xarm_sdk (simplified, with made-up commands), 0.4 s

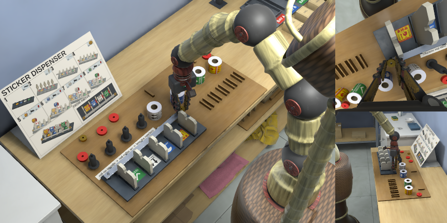R 547 -110 73, 0 0 -100, 45 89 0, 26. Base. Camera -102 821 1492, 38 -49 -79, -80 -60 -1
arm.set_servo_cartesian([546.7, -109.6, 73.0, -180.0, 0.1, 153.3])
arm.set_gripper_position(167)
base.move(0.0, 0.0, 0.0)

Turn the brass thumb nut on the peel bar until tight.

arm.set_servo_cartesian([547.6, -109.6, 72.5, -179.9, -0.1, 126.3])
arm.set_gripper_position(134)
